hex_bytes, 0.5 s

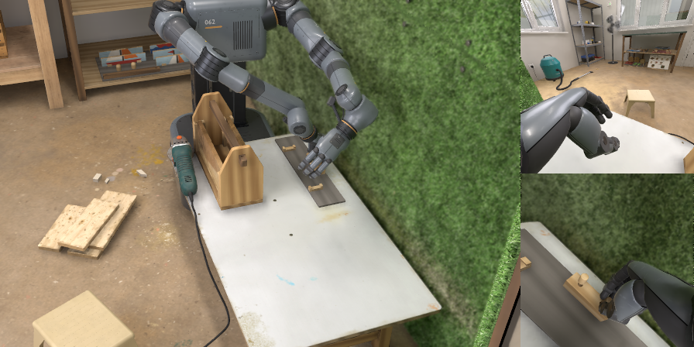R 231 1352 1938, 0 100 -1, 89 0 46, 6, tips 16 36 123, 24 55 124, 6 61 125, -14 42 57. L 154 1106 1561, -54 83 17, 38 6 92, 36, tips 17 -20 124, 26 -73 125, 6 -73 125, -15 -74 121. Base. Camera 1711, 1 59 81, 100 -1 0

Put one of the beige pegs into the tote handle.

7F17965EC800803819FFF8008008008008008008008008008008008008008008008008008009E0800800800800800800800800800800800800800800800
